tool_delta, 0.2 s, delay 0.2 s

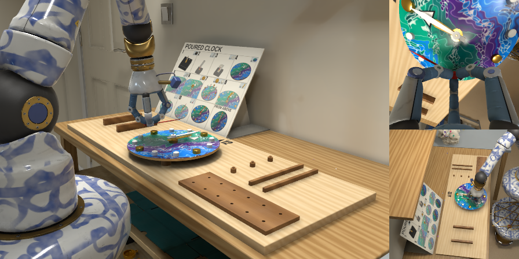R -117 271 989, 9 99 6, -82 11 -57, 8, tips 0 -11 131, 11 6 132, -11 6 132. Base. Camera 355, 0 28 96, 100 1 0

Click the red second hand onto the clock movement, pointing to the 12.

R557466509501500497492t500507496i487493490m513493490 B500500500
